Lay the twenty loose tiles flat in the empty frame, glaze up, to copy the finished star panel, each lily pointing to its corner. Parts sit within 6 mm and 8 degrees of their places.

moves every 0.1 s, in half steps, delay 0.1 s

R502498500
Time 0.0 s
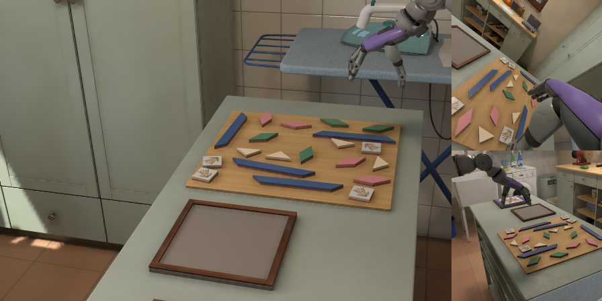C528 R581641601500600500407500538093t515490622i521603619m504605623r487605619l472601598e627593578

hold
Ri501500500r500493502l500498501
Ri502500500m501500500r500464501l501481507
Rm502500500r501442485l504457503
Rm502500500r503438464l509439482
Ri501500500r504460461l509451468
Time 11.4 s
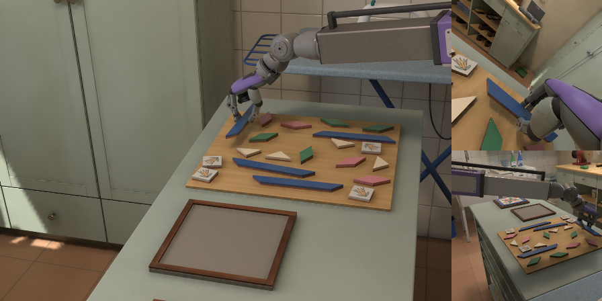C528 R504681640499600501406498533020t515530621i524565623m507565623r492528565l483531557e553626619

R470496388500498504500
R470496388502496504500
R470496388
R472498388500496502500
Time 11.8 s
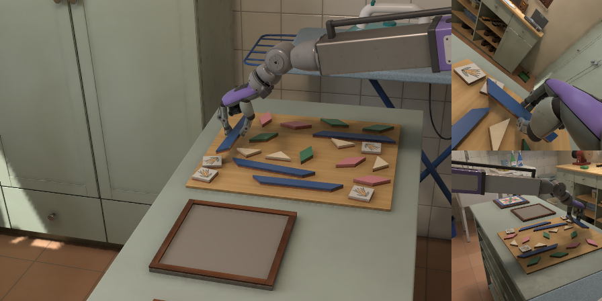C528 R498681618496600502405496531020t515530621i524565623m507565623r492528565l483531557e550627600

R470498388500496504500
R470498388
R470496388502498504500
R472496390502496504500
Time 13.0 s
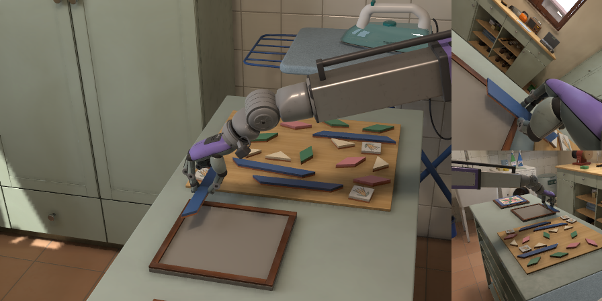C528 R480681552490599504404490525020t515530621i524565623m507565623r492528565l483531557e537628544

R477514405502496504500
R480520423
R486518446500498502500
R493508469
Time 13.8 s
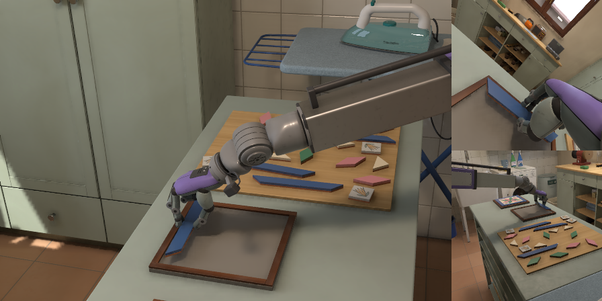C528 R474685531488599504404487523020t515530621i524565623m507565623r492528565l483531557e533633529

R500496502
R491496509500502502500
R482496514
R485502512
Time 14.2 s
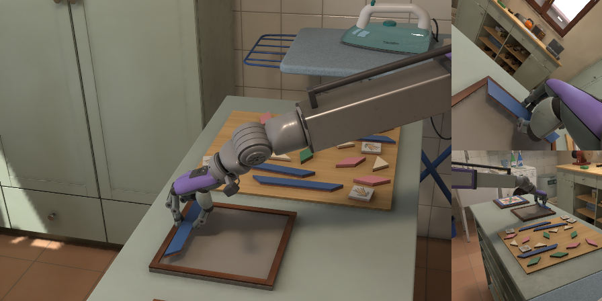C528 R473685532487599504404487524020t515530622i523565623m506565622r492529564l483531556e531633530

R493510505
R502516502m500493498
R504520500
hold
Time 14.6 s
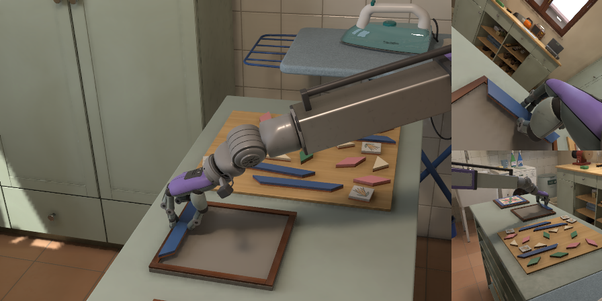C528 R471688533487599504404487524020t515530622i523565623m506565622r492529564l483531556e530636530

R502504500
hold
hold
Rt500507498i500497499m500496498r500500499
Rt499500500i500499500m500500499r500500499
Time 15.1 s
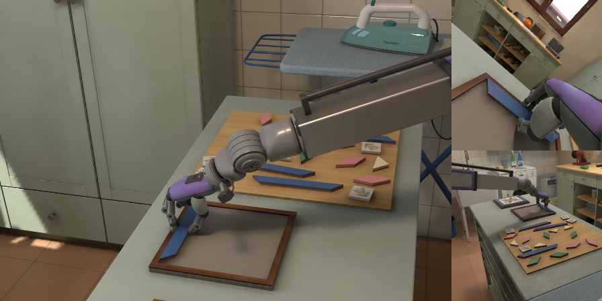C528 R471690533487599504404487524020t515530622i524565623m507565622r493529564l483531556e530637530

Rt500499500i500501500m500501500r499500500
Rr499500500
Rt501500500i500501500m500501501r500500499
Rt500499500i500502500m500502500r500500499
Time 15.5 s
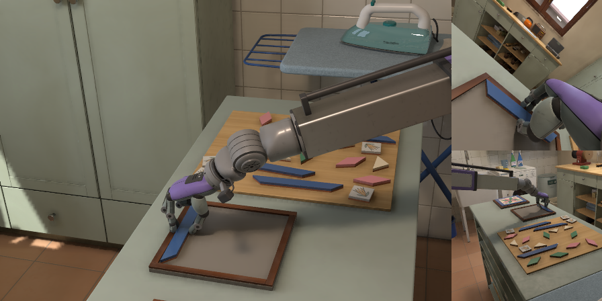C528 R471690533487599504404487524023t515528622i524566623m507566623r492529564l483531556e530637530

Rt500497500i500503500m500503500
R502496500
Ri500502500r500500503l500500502
Rm500501500r499501507l499500508
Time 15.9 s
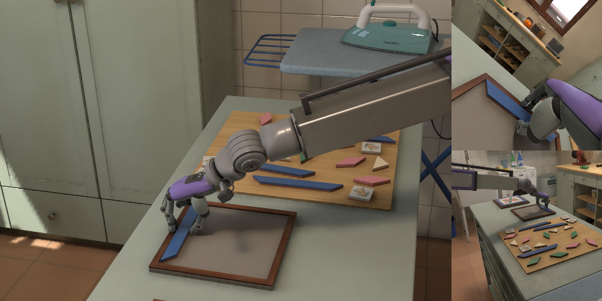C528 R471689533487599504404487524029t515525622i524569623m507569623r492529565l483531557e530637530

Rr499501505l500500506
R498498504r499500503l500501509
R491498505r500502507l500501505
R489498505l500501505
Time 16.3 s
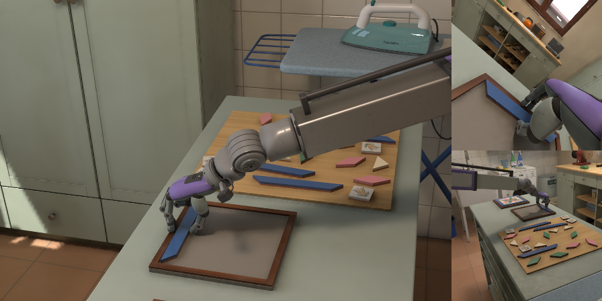C528 R471689533487599504404487524030t515525622i524570623m507570623r492530573l482531565e529637530

Rr500501503l500501504
R502496502r500500502l500501504
R506494501l500501502
R508486499t501502500l500500502
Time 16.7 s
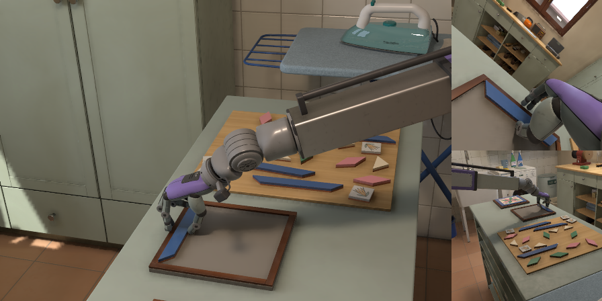C528 R470689533487599504404487524031t515524622i524570623m507570623r492531578l482532569e528637531

R506476499l500500501
R509466505500498500500t500501500
R518464516500492500500
R535468532498480498500t500498500i500502500m500502500
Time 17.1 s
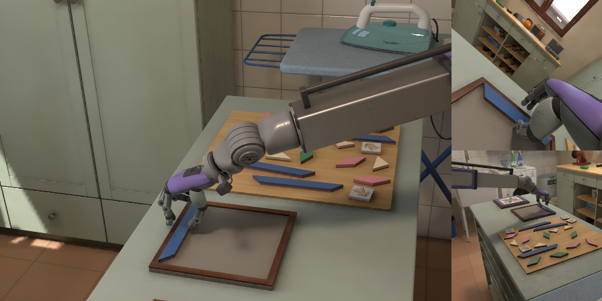C528 R472684534487599504403487522029t515526622i524570623m507570623r492531578l482532570e530632532

R555476550498468498500
R573486567498456496500t500498500
R586494578500450496500
R591498583501444494500
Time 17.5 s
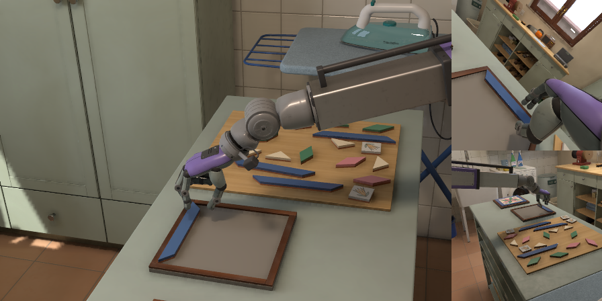C528 R484681546489599501401489496033t515524622i524572623m507572623r492531578l482532570e542629550

R593498585499444494500
R593496585498444496500
R593496585498444496500
R593498585501442494500
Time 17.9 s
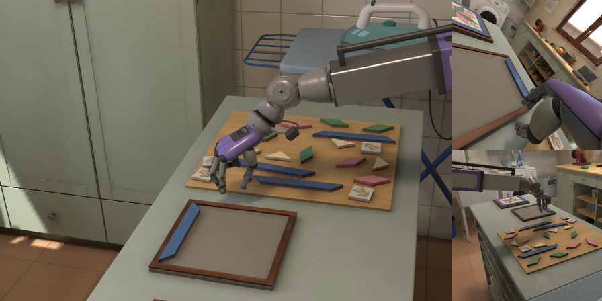C528 R502681562492600498409492459033t515523622i524572623m507572623r492531578l482532570e554627573

R593498585501442494500
R593498585503444494500
R593498585503444494500
R593498583503444494500
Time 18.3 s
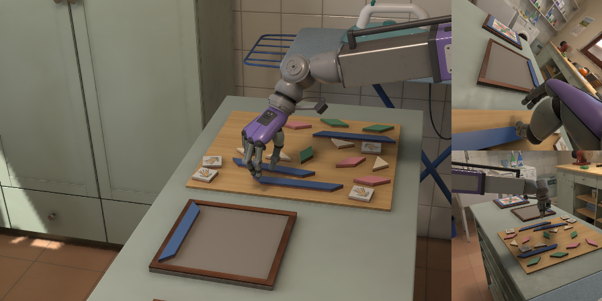C528 R520681579495600497431495428033t515523622i524572623m507572623r492531578l482532570e562626594

R593498583503442494500
R590502581503446494500
R582508574505450494500
R566512560505462494500
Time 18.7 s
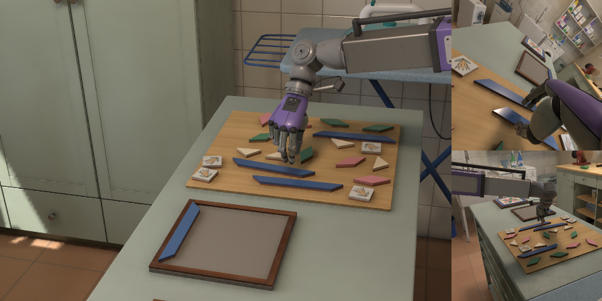C528 R537682594498600498460497408033t515523622i524572623m507572623r492531578l482532570e567626610

R547512544502472496500
R527510525500482496500
R515506512
hold
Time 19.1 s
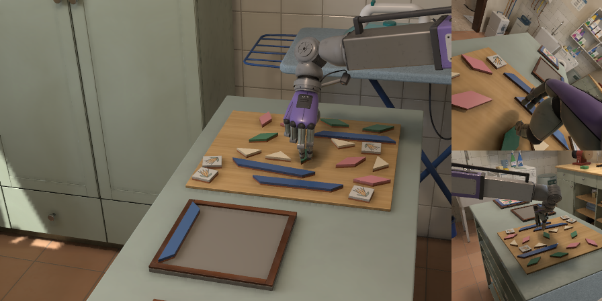C528 R543684600499600499474499404033t515523622i524572623m507572623r492531578l482532570e568628616

R502498500
hold
B500501500
B500509500
B500524500
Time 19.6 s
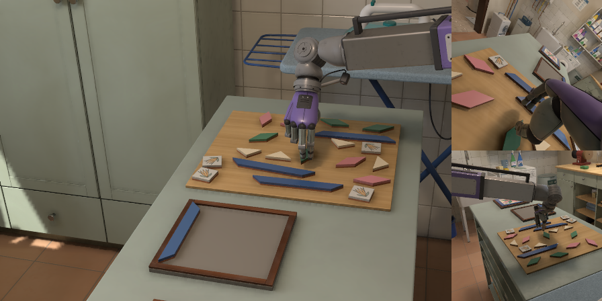C528 R543684600500600499474499404033t515523622i524572623m507572623r492531578l482532570e567628615

B500539500
R499498494502500500500 B500548500
B500547500
B500538499
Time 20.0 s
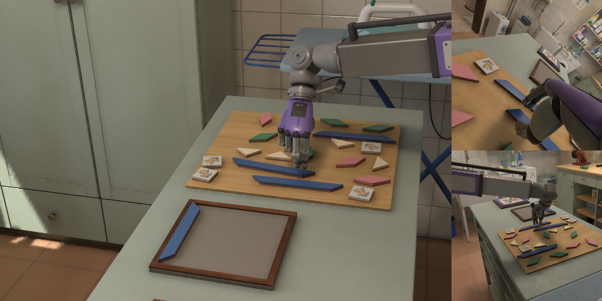C528 R537684584500600499474499404033t515523622i524572623m507572623r492531578l482532570e561628598

B500522500
hold
hold
hold
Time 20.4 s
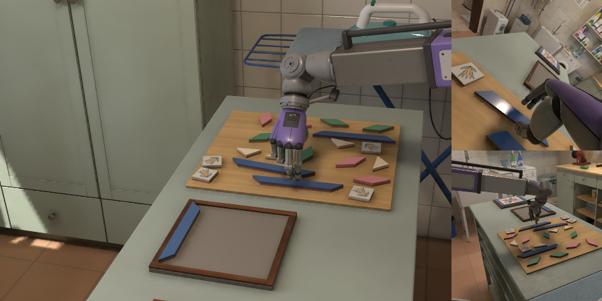C528 R534684577500600500474500404033t515523622i524572623m507572623r492531578l482532570e559628593

hold
R500512496
R501526494
R501536494
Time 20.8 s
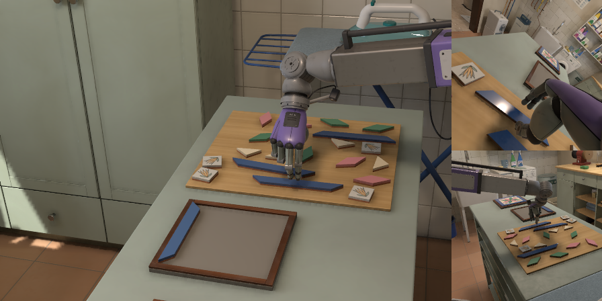C528 R534685577500600500474500404033t515523622i524572623m507572623r492531578l482532570e558630592

R502532498
R502520500
R502506500
hold
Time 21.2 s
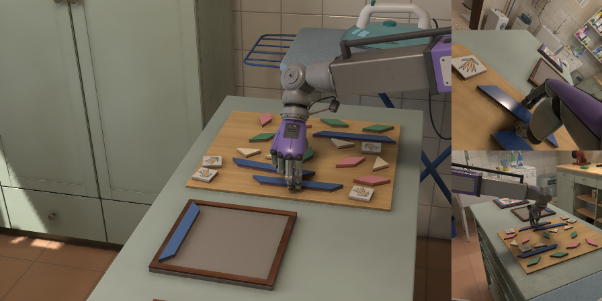C528 R534691577500600499474500404033t515523622i524572623m507572623r492531578l482532570e558634592

Rt500502500i500497500m500499500
Rt500506500i500494500m500495500
Rt500509500i500494500m500492500
Rt500505500i500494500
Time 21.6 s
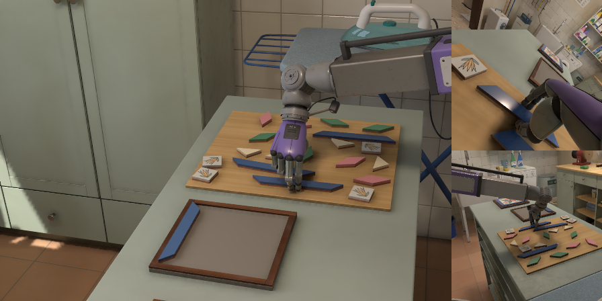C528 R534691576500600500474500404024t515528622i524567623m507567623r492531578l482532570e558634592

Rt500504500i500494499m500495500
Rt500504498i500496499m499499499
Rt501510497i499495499m499497498r500499497l501500498
Rt502516494i499493498m499494497r500499496l502499496
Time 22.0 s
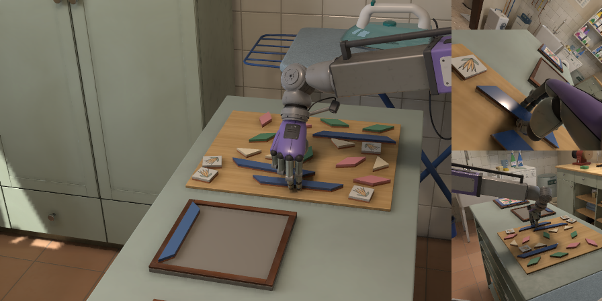C528 R534691576500600500474500404021t515529622i524565623m506566623r492531578l482532570e558634592

Rr500499496
Ri499491498m500493498r500499496l502499496
Rr500499496l501499496
Rr500499496l501499496
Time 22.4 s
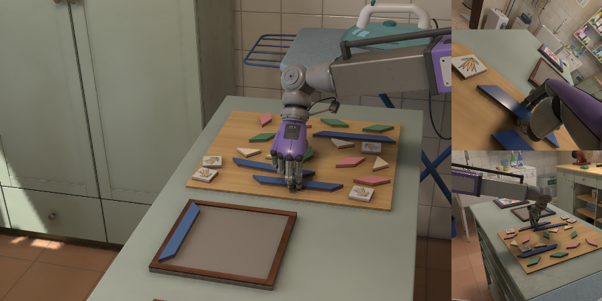C528 R534691576500600500474500404020t515530621i524565623m506565623r492529573l484531564e558634592

Rr500499496l501499496
Rt501514495r500499496l501500497
R502492500r500499496
R502478500r500499496l500500498
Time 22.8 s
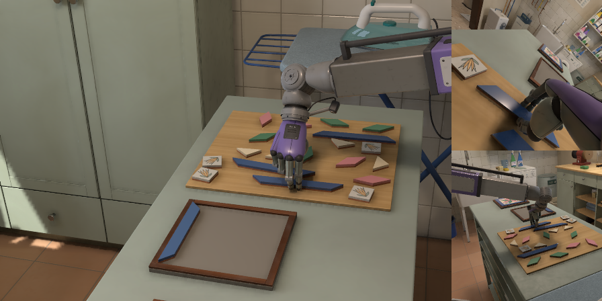C528 R534691576500600500474500404020t515530621i524565623m506565623r492528569l484530560e558634592

R496468498502500500500
R487464488
R471466475504500498500r500500497l500501499
R454468459504500498500
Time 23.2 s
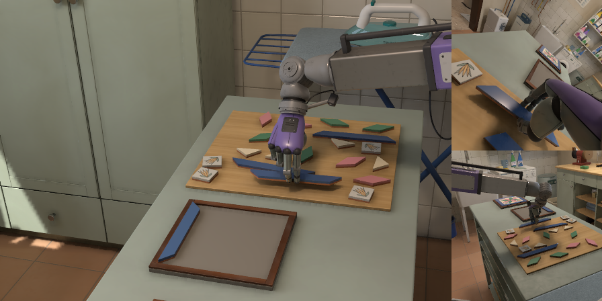C528 R531685574500600501474501404020t515530621i524565623m506565623r492528566l483530558e556628590

R436472446506500499500
R425484437508500499500
R419494432508500499500
R419498430508500499500r499501498
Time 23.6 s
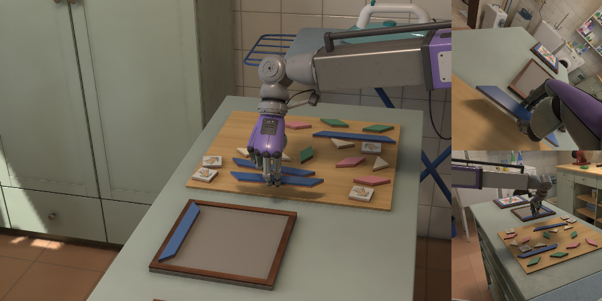C528 R517681563502600506474507404020t515530621i524565623m506565623r492528565l483531557e543624578

R423504435508502499500
R432514442506502499500
R445520454504500498500
R462516465504500500500
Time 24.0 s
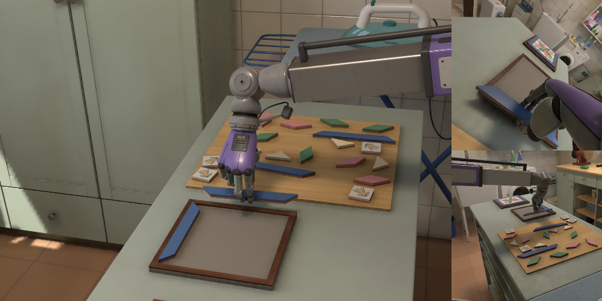C528 R503684551504599511474512404020t515530621i524565623m506565623r492528564l483531557e529626566

R478508479
hold
hold
hold
